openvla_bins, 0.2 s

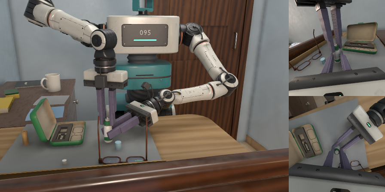R -119 81 806, 0 96 30, 96 8 -25, 22. L -119 121 818, -76 42 -49, -61 -23 75, 26. Base. Camera 401, 0 -96 -29

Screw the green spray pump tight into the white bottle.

127 128 128 128 176 143 36 128 128 128 128 128 128 44 128 128 128
